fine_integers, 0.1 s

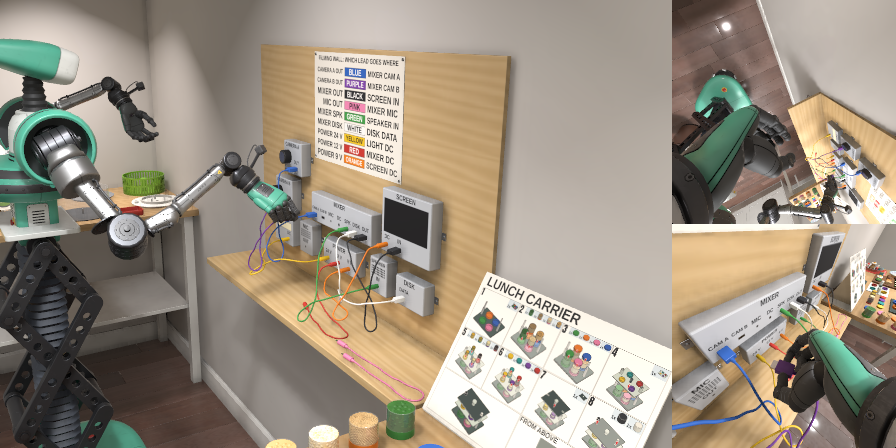R 554 -430 230, 47 16 -87, 34 -94 1, 7, tips 17 32 106, 18 63 109, 7 45 63, -10 43 56, -22 42 51. L 406 253 408, 35 -91 -21, -10 -25 96, 20, tips 15 -29 124, 21 -64 125, 4 -65 125, -12 -65 122, -28 -67 109. Base. Camera -286 -2025 737, 51 82 -28, 85 -53 1
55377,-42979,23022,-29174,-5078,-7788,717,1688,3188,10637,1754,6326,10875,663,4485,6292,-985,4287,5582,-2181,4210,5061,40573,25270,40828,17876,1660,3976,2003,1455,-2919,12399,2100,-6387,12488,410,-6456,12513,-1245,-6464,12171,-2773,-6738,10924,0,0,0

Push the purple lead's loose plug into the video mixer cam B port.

51925,-39681,21798,-28463,-6747,-7696,0,1942,5487,9231,2264,3998,9321,665,4482,6300,-1019,4333,5537,-2213,4209,5072,40619,25318,40779,17878,1678,3971,2027,1463,-2903,12402,2098,-6405,12493,412,-6462,12510,-1247,-6458,12174,-2764,-6723,10922,0,0,0
